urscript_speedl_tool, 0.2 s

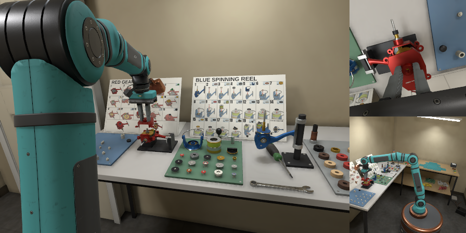R -152 302 865, -1 100 -1, -95 -1 30, 21. Base. Camera 430, -2 33 94, 100 7 0

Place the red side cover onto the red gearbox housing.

speedl(in_tool([0.002, -0.001, 0.009, -0.01, 0.00, 0.04]), a=5)
rq_move(224)
set_base([0.000, 0.000, 0.00])
